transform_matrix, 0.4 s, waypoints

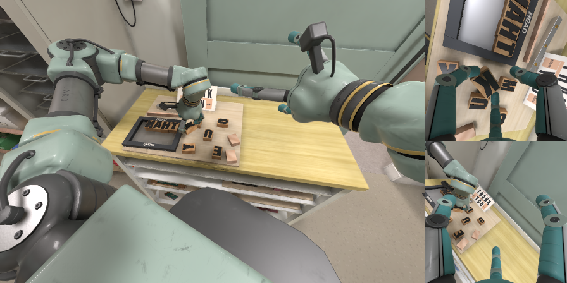R 413 81 379, 60 74 -29, 78 -63 0, 142, tips 0 -82 147, 71 41 147, -71 41 147. L 451 373 97, 12 37 -92, 28 88 39, 61, tips 0 36 147, 33 -21 147, -33 -22 147. Base. Camera 92 39 546, 55 32 -77, 50 -87 0
right matrix: 0.185 0.776 0.603 0.413 0.227 -0.631 0.742 0.081 0.956 0.000 -0.293 0.379; gripper: 0.142; thumb: 0.000 -0.082 0.147; index: 0.071 0.041 0.147; middle: -0.071 0.041 0.147
left matrix: -0.952 0.281 0.122 0.451 0.307 0.876 0.372 0.373 -0.002 0.391 -0.920 0.097; gripper: 0.061; thumb: 0.000 0.036 0.147; index: 0.033 -0.021 0.147; middle: -0.033 -0.022 0.147
base: 0.000 0.000 0.000

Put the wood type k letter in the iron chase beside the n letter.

right matrix: 0.184 0.776 0.604 0.413 0.226 -0.631 0.742 0.081 0.956 0.000 -0.292 0.379
left matrix: -0.787 0.568 0.241 0.447 0.617 0.726 0.304 0.405 -0.002 0.388 -0.922 0.105; gripper: 0.045; index: 0.029 -0.019 0.146; middle: -0.029 -0.020 0.146
base: 0.000 0.001 0.000
